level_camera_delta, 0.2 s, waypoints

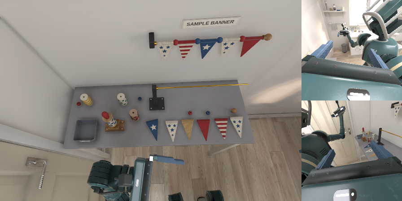R 496 613 15, -99 7 12, 12 0 99, 110. L 46 494 -24, 99 7 -12, -13 24 -96, 110. Base. Camera 990, -5 91 42, 100 5 0

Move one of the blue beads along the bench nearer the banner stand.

hold
